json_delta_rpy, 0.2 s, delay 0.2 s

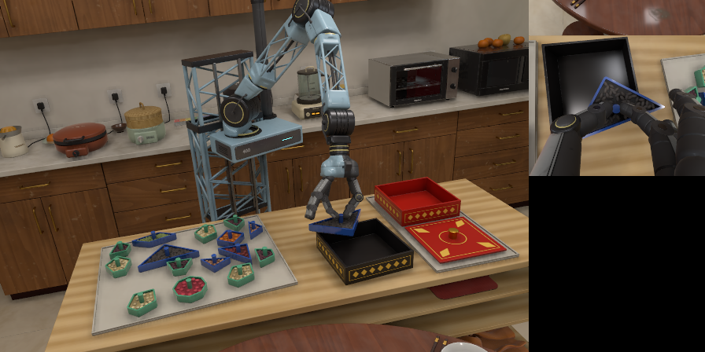R 757 -69 129, 33 -28 -90, -49 -87 9, 8, tips 0 -18 175, 30 95 176, 0 14 178, -30 95 176. Base. Camera 1674 -870 782, -79 47 -39, 54 84 -9

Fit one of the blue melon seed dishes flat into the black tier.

{"arm": {"position": {"x": 4.9, "y": 10.8, "z": -6.8}, "rotation": {"roll": 0.3, "pitch": 0.0, "yaw": -3.2}, "grip": 0.00}}
